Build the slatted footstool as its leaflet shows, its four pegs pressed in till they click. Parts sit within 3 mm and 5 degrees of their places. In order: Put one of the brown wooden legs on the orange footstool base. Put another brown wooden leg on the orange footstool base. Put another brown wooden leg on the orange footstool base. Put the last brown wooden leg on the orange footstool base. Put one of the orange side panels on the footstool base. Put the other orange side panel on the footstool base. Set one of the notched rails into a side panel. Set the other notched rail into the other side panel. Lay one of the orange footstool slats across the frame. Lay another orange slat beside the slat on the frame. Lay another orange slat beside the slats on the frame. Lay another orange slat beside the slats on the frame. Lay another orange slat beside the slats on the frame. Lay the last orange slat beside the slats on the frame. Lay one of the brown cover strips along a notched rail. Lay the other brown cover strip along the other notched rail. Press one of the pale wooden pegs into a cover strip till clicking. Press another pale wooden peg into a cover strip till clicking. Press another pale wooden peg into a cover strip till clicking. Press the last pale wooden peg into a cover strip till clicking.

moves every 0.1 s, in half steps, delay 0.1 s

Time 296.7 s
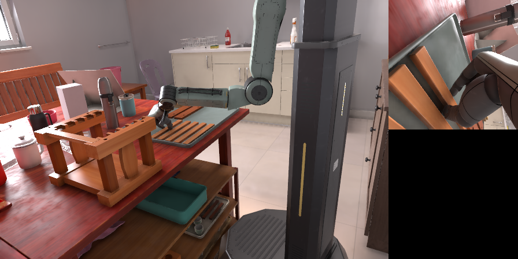C521 R459613552527582551415495552010t518535648i521575650m508553582r487549573e556564500

R502494500t503510498m500500496r500501497
R502480500
R496462490500496502500t501507499i501494499m500501497r500501497
R489448476500490502500t500504499i500497499m500501499r500501499
R482436457500482502500t500505499i500496499m500500501r500501501
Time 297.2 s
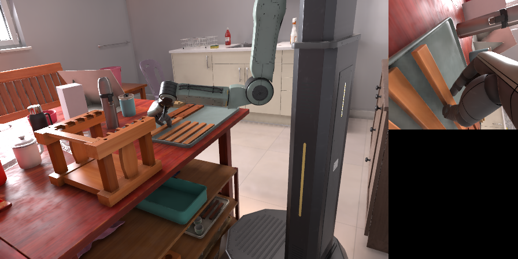C521 R458607550525582552414494550010t519535649i521576650m508553577r487550568e557564499

R474430437500476504500i501494499
R471428429500472504500t501507498i501493498
R469428427498470504500t501508498i501492498m500501499r500500499
R469430427498470504500t501509498i501491498m500501498
R469432427500470504500t500510498i501491498r500501498
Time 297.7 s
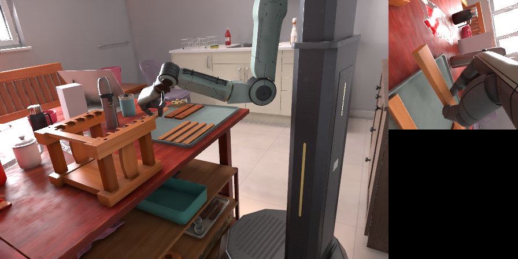C521 R449586530506582556403490524011t519535648i521575650m508554577r487551569e558564498

R467434425500470504500
R467436423498468504500
R465438421498468504500
R465442421498468504500
R465446419498466506500
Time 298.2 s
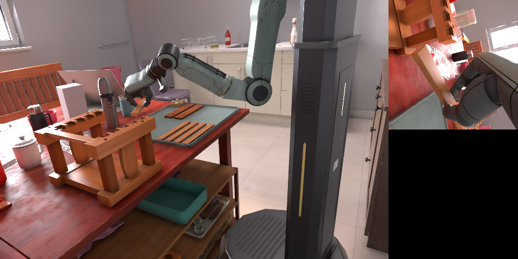C521 R440569511487582556401486497010t518535649i521575650m508554576r487552568e553564497

R465450419500466506500
R463456419500466506500
R463462417498464504500
R463468417498464504500
R463472415498464506500
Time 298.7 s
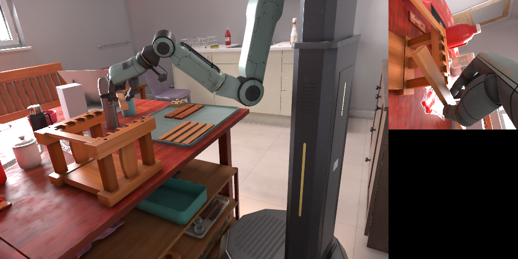C521 R430557488466581548408482465010t518535649i521575650m508554576r487552568e545562493

R463478415498464506500
R461484415498462506500
R461488417498462506500
R461494417498464506500
R461498415498464506500
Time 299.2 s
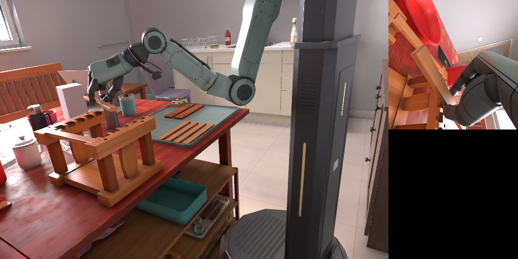C521 R418552463448579533426478436010t518535649i521575650m508554576r487552568e536560489

R461502417498464506500
R463514427498466506500
R470528441498472504500
R483544467498484502500
R496552490
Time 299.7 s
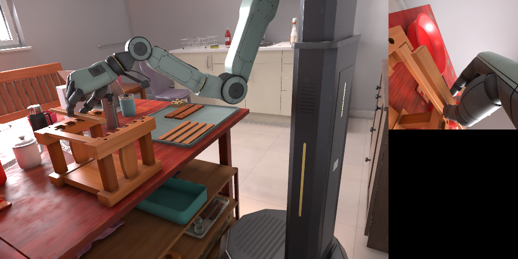C521 R409556443437576516449475418010t518535649i521575650m508554576r487552568e529557486

R500536500
R500512502t501508498i502492498m500500499
Rt501507498i501493498
Rt500504499i500496499m500500501r500499501
Ri500496499m500500503r500499502
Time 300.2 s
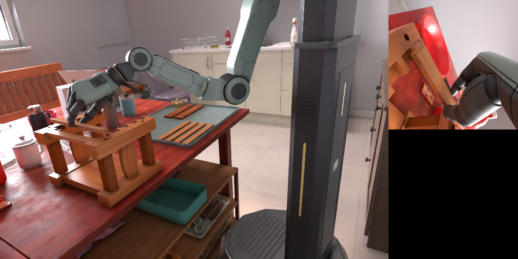C521 R408562442437576515450474417011t518535648i521575650m508554576r487552568e531558487

R500506502502500500500m500499504r500499503
R500510504
R500512502
R502510500502500502500
R504506498
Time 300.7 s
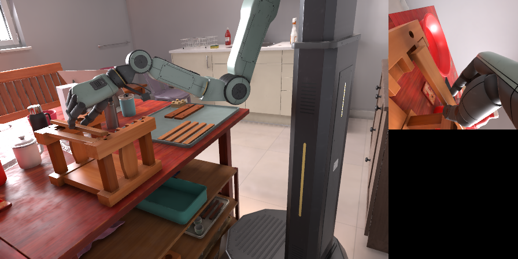C521 R408564443437576516450475417011t518535649i521576650m508553579r487551571e532558487

R506502498498500498500
R506502498498500496500
R502504500498500496500
R500506500496500494500
R500506502496500494500
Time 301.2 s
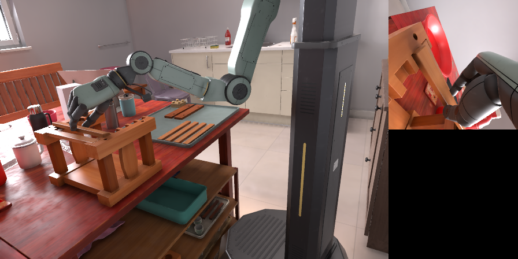C521 R409565442438577515449475417011t518535649i521576650m508553579r487551571e532558487

R500502504
R502500506
R502502506502500498500m500500501r500499501
R502500504504500498500
R500502502510500496500
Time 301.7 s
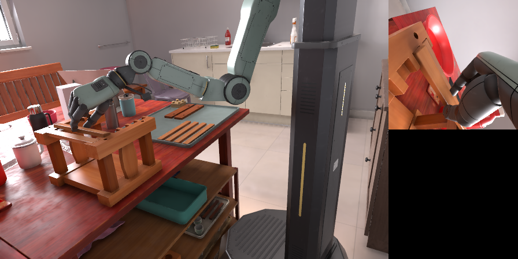C521 R410566443440579514449476418010t518535648i521577650m508553580r487550571e532558488

R498502498512500494500i501493498
R498502498510500494500t501504499i501492498m500501499r500501499
R498504498508500496500i501493498m500501498r500501498
Rt501503499i501494498m500500499r500500499
Ri501495499
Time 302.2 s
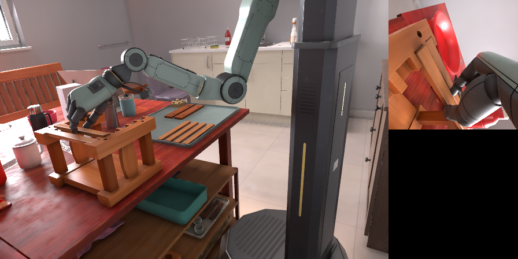C521 R409567443444580521448485416010t518535648i521576650m508554579r487551570e528557486

Rm500500501r500500501
Rm500500501
Rt500502500i500496499r500500501
Rt500501500i500499500r500499500
Rt500499500i500501500m500500499r500500499
hold
Rt500499500i500501500
R500500500t500499500i500502500
Rt500498500i500503500
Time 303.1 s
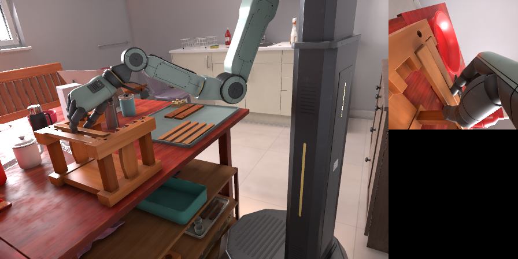C521 R409567443444580521448485416012t518534648i521577650m508553579r487550570e528557485

R500500502
R502500502t500499500i499503500
Ri499503500
hold
hold
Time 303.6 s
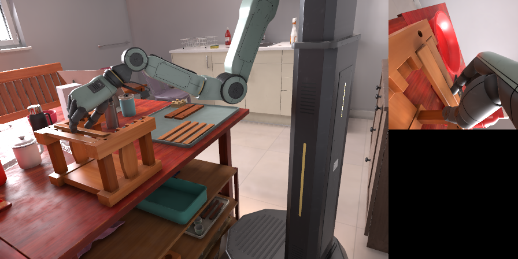C521 R410567443444580521448485416015t518532648i520580650m508553579r487550570e528557486

hold
R498498500t501496500i500506500m500500502r500499502
R498496500i499507500m500498504r500498505
R500496500i499507500m500497505r500499506
R500494500i499504500m500500507r500499506
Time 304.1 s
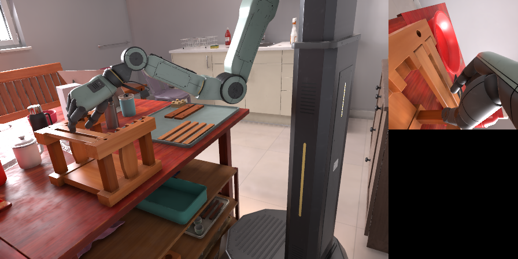C521 R410566443444580521448485416020t519529648i520585650m508552582r487549574e528557486

R500490500i500499500m500501506r500500504
R500486500i501497500r500500503
R500488500m499501502
R500490500i500498500
hold
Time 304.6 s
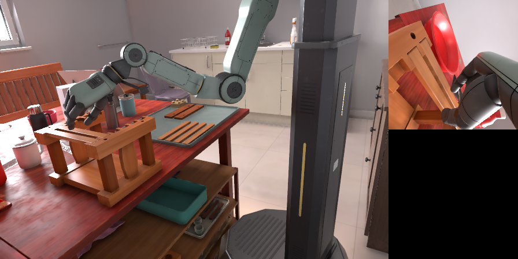C521 R409564443444580521448485416021t519529648i520585650m508552589r487549579e527556485

Rm500500501
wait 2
R502488508500504500500t501501500i500498500
R507478522500508500500t501503500i500497500m500500499
R514478552502518498500t501500500i499500500m500501500
R521484581504530498500t501500500i500499500
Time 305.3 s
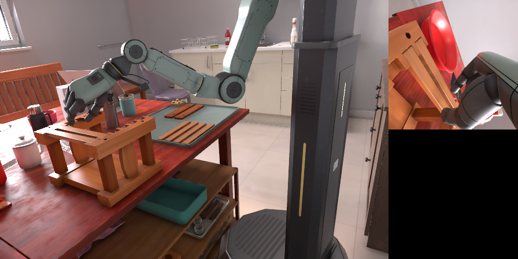C521 R410561445444580522446485417019t519529648i520583650m508552589r487549579e527556485

R523486593504534498500t500504499i500495499m500500499r500500499
R523488593506536498500t500499500i500499500m500500501r500500501
R521490593506536500500t500503500i500497500m500500499r500500499
R521494593506536500500t500498501i500502501m500500501r500500501
R522500595506536498500t500501500i500498500r500499500
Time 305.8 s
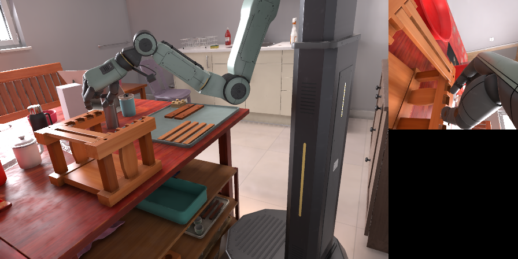C521 R416557471455580541423489437017t520531648i520582650m508552589r487549579e532559489

R522502595506536498500t500498500i500501500r500500501
R522508595506536498500t500499500
R522514595506536498500
R521518593506534498500
R521522593506534498500
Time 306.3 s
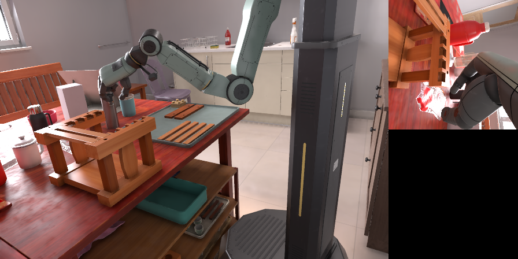C521 R424559501475578557405492469018t520530648i520582650m508552589r487549580e537560494

R519530593506534498500
R519536591506534500500
R519540589506534500500
R519544587506532498500
R519546587506532498500
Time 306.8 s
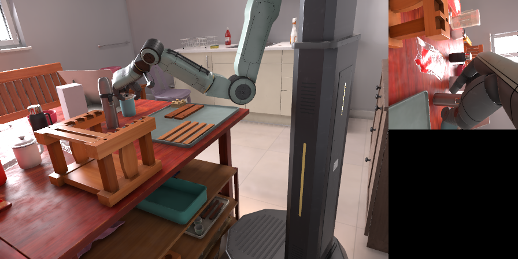C521 R430567524494576565400494497018t520530648i520582650m508552589r487549580e539561497

R519550587506532500500
R517554585506530500500
R517556583504528498500
R517556583504528498500
R517558583506530500500
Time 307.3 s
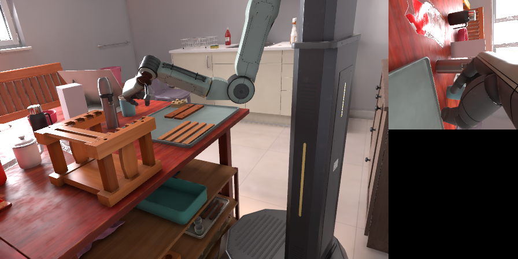C521 R436581548515574566404496527018t520530648i520582650m508552589r487549580e539561500

R517558581506528500500
R517556575504526500500
R512544558502520500500
R507528538502512500500
R503514518502506500500
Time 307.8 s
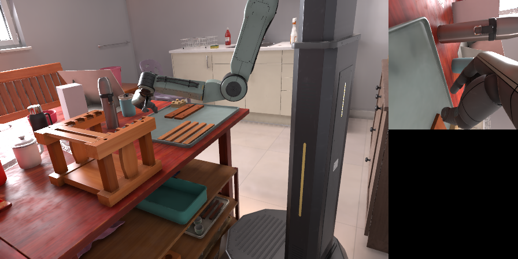C521 R441596569532571562414495550018t520530648i520582650m508552589r487549580e534560504

hold
hold
hold
B499500500
B493500500
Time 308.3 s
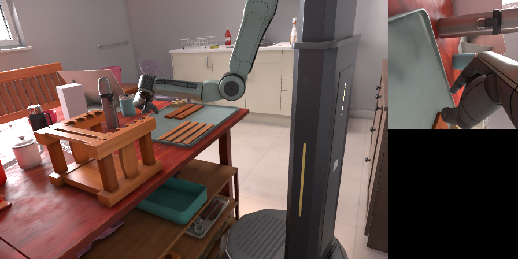C521 R441597571534571562415495552018t520530648i520582650m508552589r487549580e533559505

B480500500
B467500500
R506494496 B457500500
B452500500
B450500500
